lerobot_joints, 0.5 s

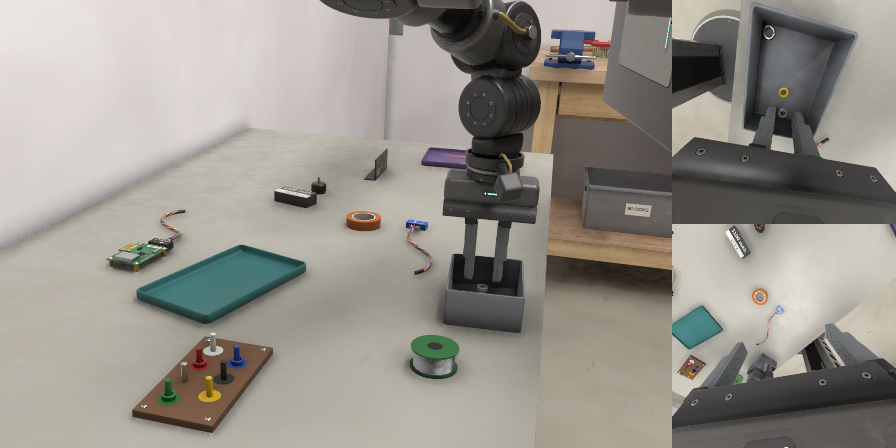R joints 140 37 -114 132 -70 34 -136, 390 -246 312, 0 0 -100, -67 -75 0, 110. L joints 93 -7 -114 128 -69 -12 126, 297 29 34, 0 0 -100, 99 -10 0, 24. Torso joints 717. Camera 391 913 393, 10 -94 -33, -99 -12 2
{"right_j1.pos": 139.5, "right_j2.pos": 37.3, "right_j3.pos": -114.3, "right_j4.pos": 132.0, "right_j5.pos": -69.7, "right_j6.pos": 33.7, "right_j7.pos": -135.9, "right_grip.pos": 100, "left_j1.pos": 92.6, "left_j2.pos": -6.8, "left_j3.pos": -113.7, "left_j4.pos": 127.6, "left_j5.pos": -69.3, "left_j6.pos": -12.2, "left_j7.pos": 125.6, "left_grip.pos": 22, "t1.pos": 716.5}

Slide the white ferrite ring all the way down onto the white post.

{"right_j1.pos": 139.5, "right_j2.pos": 37.3, "right_j3.pos": -114.3, "right_j4.pos": 132.0, "right_j5.pos": -69.7, "right_j6.pos": 33.6, "right_j7.pos": -135.9, "right_grip.pos": 100, "left_j1.pos": 90.2, "left_j2.pos": -7.0, "left_j3.pos": -115.5, "left_j4.pos": 125.9, "left_j5.pos": -69.0, "left_j6.pos": -14.5, "left_j7.pos": 124.1, "left_grip.pos": 22, "t1.pos": 716.8}
